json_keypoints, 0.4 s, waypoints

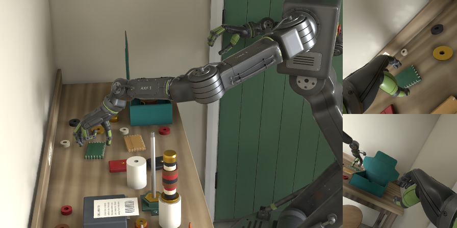R 377 -195 192, 53 48 -70, 65 30 70, 36, tips 15 21 124, 21 73 125, 4 72 125, -12 73 122, -27 75 109. L 636 396 37, 0 1 -100, -95 -32 -1, 74, tips 15 -3 124, 24 -91 125, 6 -91 125, -10 -40 66, -22 -39 60. Base. Camera -95 1810 933, 28 -85 -45, -95 -31 0
{"right": {"points": [313.1, -252.3, 275.8, 358.6, -203.5, 172.2, 395.4, -186.9, 211.4], "thumb": [14.8, 21.2, 124.3], "index": [21.0, 72.8, 125.5], "middle": [4.1, 72.1, 125.4], "ring": [-12.4, 73.0, 121.8], "little": [-27.5, 74.9, 109.3]}, "left": {"points": [635.4, 394.6, 157.1, 591.4, 381.0, 36.8, 680.3, 410.6, 37.4], "thumb": [15.0, -2.6, 124.5], "index": [23.8, -91.5, 125.4], "middle": [6.4, -91.0, 125.2], "ring": [-10.1, -40.4, 66.4], "little": [-21.5, -39.3, 59.7]}, "base": [0.0, 0.0, 0.000]}

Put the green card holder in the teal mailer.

{"right": {"points": [313.1, -252.4, 275.9, 358.8, -203.6, 172.4, 395.2, -187.1, 211.3], "thumb": [15.0, 21.6, 124.3], "index": [20.9, 72.4, 125.1], "middle": [4.1, 71.6, 124.9], "ring": [-12.5, 72.9, 121.8], "little": [-27.4, 74.7, 109.3]}, "left": {"points": [635.7, 395.0, 149.1, 591.6, 380.9, 28.8, 680.5, 411.4, 29.4], "thumb": [15.2, -2.3, 124.4], "index": [23.8, -91.4, 125.0], "middle": [6.4, -91.1, 126.0], "ring": [-10.2, -40.5, 66.0], "little": [-20.8, -39.5, 59.3]}, "base": [-0.1, 0.2, 0.000]}
